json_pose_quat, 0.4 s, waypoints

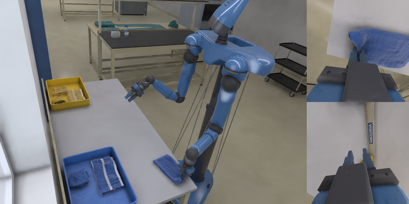R 540 -275 1128, 77 0 -64, 64 0 77, 31. L 370 327 852, 2 -8 -100, 24 -97 8, 10. Base. Camera 1098 1067 2045, -42 -73 -54, -89 44 11
{"right": {"position": [0.540, -0.275, 1.128], "rotation": [0.300, 0.640, 0.641, 0.300], "gripper": 0.031}, "left": {"position": [0.370, 0.327, 0.852], "rotation": [0.041, 0.992, 0.120, 0.006], "gripper": 0.010}, "base": [0.000, 0.000, 0.000]}

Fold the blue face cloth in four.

{"left": {"position": [0.376, 0.303, 0.892], "rotation": [-0.013, 0.993, 0.120, -0.003], "gripper": 0.005}}
